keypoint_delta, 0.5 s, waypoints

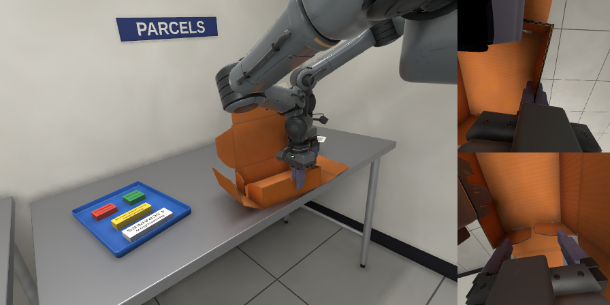R 242 403 918, 0 100 2, -49 -2 87, 94. L 199 445 796, 0 100 0, 48 0 -88, 7. Base. Camera 490, -3 36 93, 100 9 0

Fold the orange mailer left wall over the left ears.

R500510496498499502503502491 L500500501497500506503499494 B500500500
